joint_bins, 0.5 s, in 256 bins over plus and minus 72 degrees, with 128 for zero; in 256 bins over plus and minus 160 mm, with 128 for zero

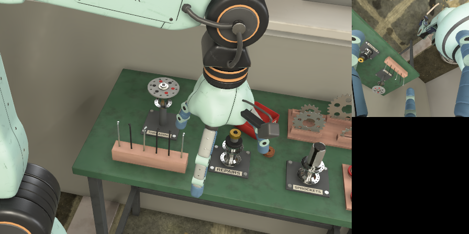R joints 96 -10 113 9 78 171, -14 -316 371, 0 0 -100, 0 100 0, 142, tips 0 -82 147, 71 41 147, -71 41 147. Torso joints 246. Camera -463 -165 872, 72 -14 -68, -15 -99 4

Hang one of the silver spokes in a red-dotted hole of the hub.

123 128 130 128 125 97 218 128 139 128 119 123 128 137 123 128 128
